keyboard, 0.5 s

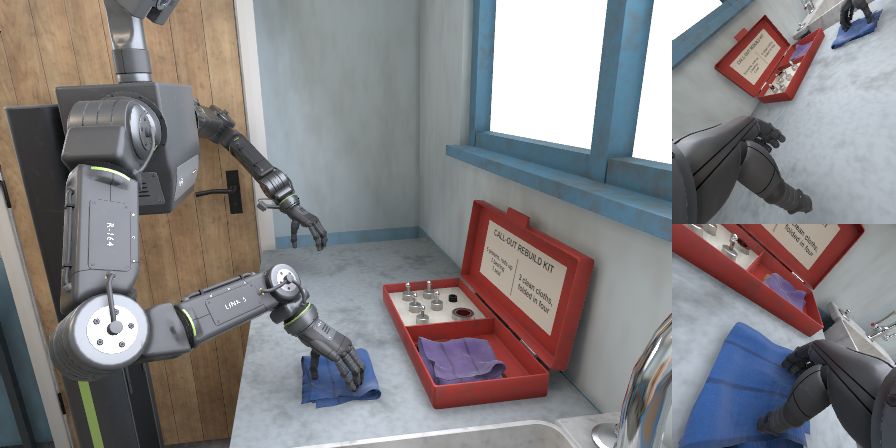R -25 498 699, 0 100 0, 96 0 -26, 66, tips 13 0 105, 18 79 105, 3 79 105, -10 79 102, -24 80 90. L -103 417 1200, 5 100 -3, -87 5 49, 72, tips 13 3 104, 17 -82 105, 4 -82 105, -10 -82 102, -24 -82 89. Base. Camera 514, -1 28 96, 100 5 0

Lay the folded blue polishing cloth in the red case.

R> d2 r17 w1 q2 x16 thumb -1 10 0 index 0 -6 0 middle 1 -6 0 ring 0 -10 0 little 1 -5 2
